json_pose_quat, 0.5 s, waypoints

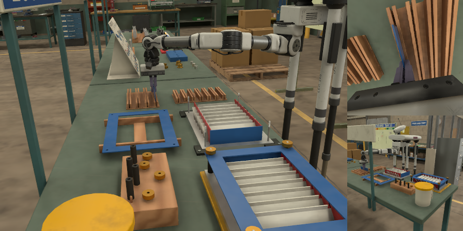R 888 -5 52, 0 0 -100, 100 0 0, 2. Base. Camera 960 1506 488, -10 -93 -36, -99 12 -3
{"arm": {"position": [0.888, -0.005, 0.052], "rotation": [0.000, -0.706, -0.708, 0.002], "gripper": 0.002}, "base": [0.000, 0.000, 0.000]}

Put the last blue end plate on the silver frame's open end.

{"arm": {"position": [0.876, 0.010, 0.133], "rotation": [-0.001, -0.734, -0.679, 0.000], "gripper": 0.000}}
